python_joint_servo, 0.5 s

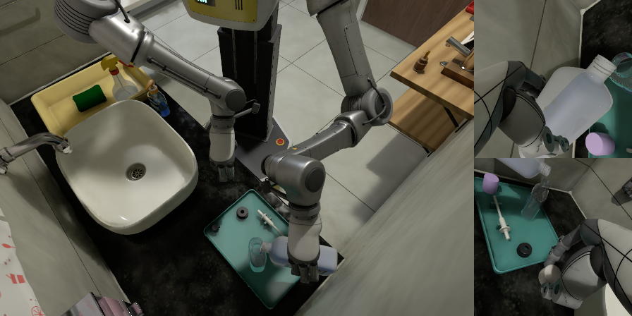R joints 100 6 -108 95 -130 62 -64, 482 151 124, 0 0 -100, 97 25 0, 21, tips 16 32 134, 25 69 135, 7 69 135, -11 47 60. L joints 23 41 -25 102 11 -84 35, 654 418 144, -5 30 -95, -99 -17 0, 51, tips 13 -15 134, 25 -82 136, 6 -83 136, -11 -83 131. Torso joints 770. Base. Camera 844 350 856, -47 -22 -85, -36 93 -4
right.servo_j([1.742, 0.104, -1.886, 1.667, -2.269, 1.084, -1.120])
right.gripper.move(0.021)
right.move_thumb(0.016, 0.032, 0.134)
right.move_index(0.025, 0.069, 0.135)
right.move_middle(0.007, 0.069, 0.135)
right.move_ring(-0.011, 0.047, 0.060)
left.servo_j([0.395, 0.707, -0.428, 1.775, 0.185, -1.462, 0.615])
left.gripper.move(0.051)
left.move_thumb(0.013, -0.015, 0.134)
left.move_index(0.025, -0.082, 0.136)
left.move_middle(0.006, -0.083, 0.136)
left.move_ring(-0.011, -0.083, 0.131)
torso.move(0.770)
base.move(0.000, 0.000, 0.000)

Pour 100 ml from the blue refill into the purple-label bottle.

right.gripper.move(0.006)
right.move_thumb(0.014, 0.060, 0.123)
right.move_index(0.024, 0.055, 0.130)
right.move_middle(0.006, 0.057, 0.129)
right.move_ring(-0.011, 0.046, 0.060)
left.servo_j([0.412, 0.700, -0.464, 1.761, 0.139, -1.487, 0.615])
left.gripper.move(0.036)
left.move_thumb(0.017, -0.056, 0.123)
left.move_index(0.023, -0.060, 0.131)
left.move_middle(0.006, -0.069, 0.133)
left.move_ring(-0.011, -0.078, 0.131)
